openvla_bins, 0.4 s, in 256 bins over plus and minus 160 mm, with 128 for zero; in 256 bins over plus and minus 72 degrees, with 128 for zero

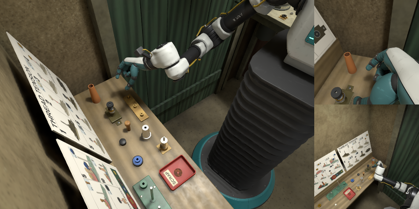R -138 -92 843, -52 76 40, -58 -65 49, 40, tips 14 9 124, 15 84 125, 7 44 75, -10 40 66, -22 39 59. Base. Camera 774, -1 -59 -80

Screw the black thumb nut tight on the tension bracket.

done
